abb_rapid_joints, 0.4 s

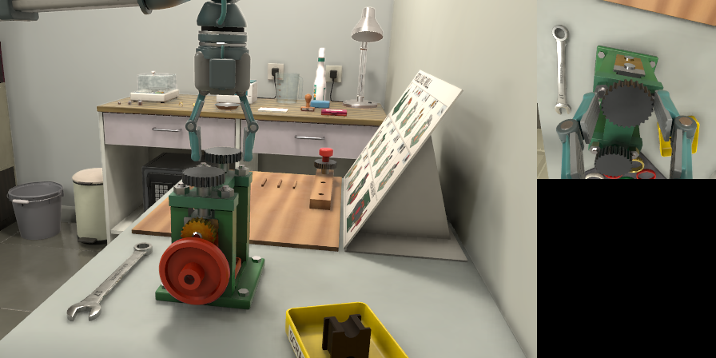R joints -8 95 138 138 0 -95 -95, 777 97 176, 0 0 -100, 98 22 0, 58. Torso joints 653. Base. Camera 931 -569 336, -13 95 -28, 99 14 3
MoveAbsJ [-7.6,94.7,138.4,138.4,0.1,-95.0,-95.2], vmax, fine, tool0;
g_MoveTo 57.5;
Set_torso [652.6];
Set_base [0.0,0.0,0.0];

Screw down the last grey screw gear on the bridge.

MoveAbsJ [-7.7,94.7,138.4,138.4,-0.2,-95.0,-151.1], vmax, fine, tool0;
